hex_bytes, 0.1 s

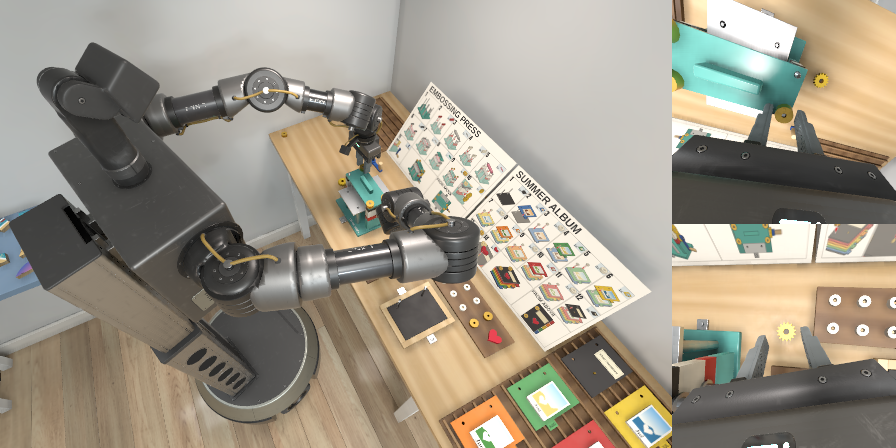R 199 956 586, 38 87 32, 65 0 -76, 46. L 58 876 792, 0 100 0, -52 -1 86, 31. Base. Camera 1027, -3 84 54, 100 4 0

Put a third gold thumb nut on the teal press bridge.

8008008008008008009597FC7F87FC800801A2EDEB800800800
